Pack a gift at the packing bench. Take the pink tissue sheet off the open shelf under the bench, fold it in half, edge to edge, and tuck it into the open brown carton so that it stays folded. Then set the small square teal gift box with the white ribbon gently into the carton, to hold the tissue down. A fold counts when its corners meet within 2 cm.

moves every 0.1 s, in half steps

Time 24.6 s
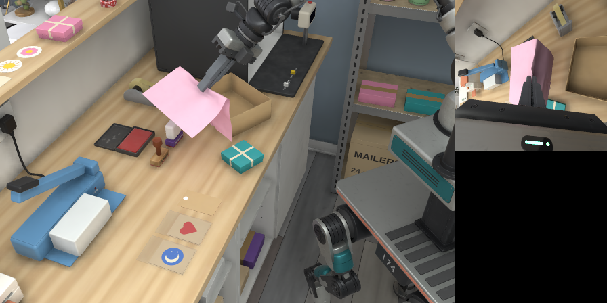C540 R477678530436577493562557554002e602592556

R475548605480514517500
R477556591485508516500
R480558575489504516500
R484550560492502512500
R489534536495500509500
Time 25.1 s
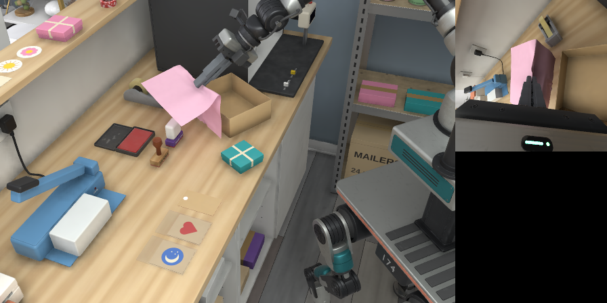C540 R472689548428568489558569543002e604605568

hold
hold
hold
hold
R500500500
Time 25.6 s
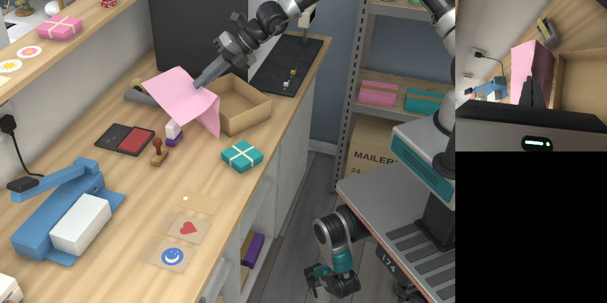C540 R472691550426566488557571542002e604608569

hold
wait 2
R516506509
R533512516
R549520525
R554524529
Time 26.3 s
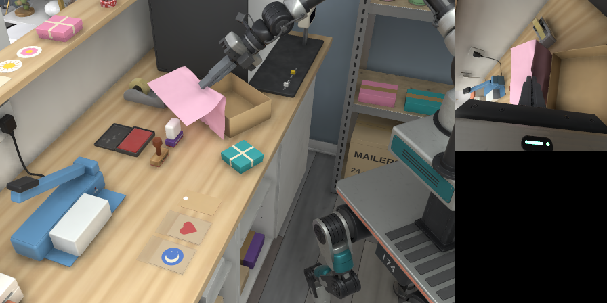C540 R477693553426566488557571542002e607608571

R553530531
R549532531
R547538533
R545540532
R543540532
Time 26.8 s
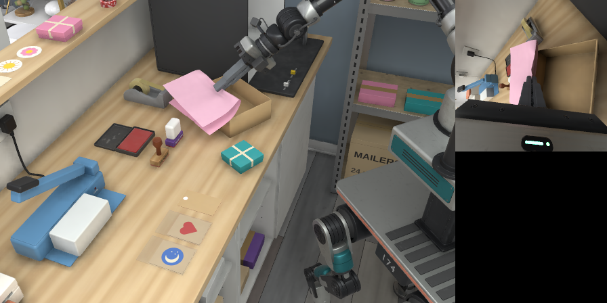C540 R487700560426566488557571542002e615609575

R536536525
R526524518
hold
hold
hold
hold
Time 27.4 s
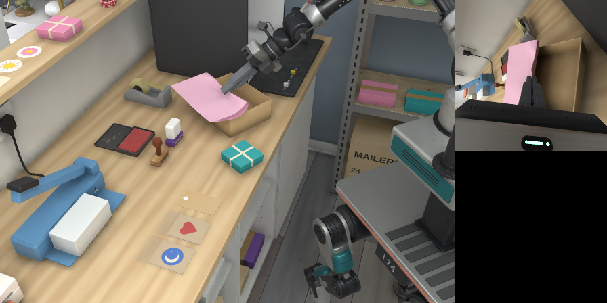C540 R491704562426566488557571542002e619612577

R505516504501500496500
R510530509504500493500
R515544513507500490500
R517548513510500486500
R517550511511500484500
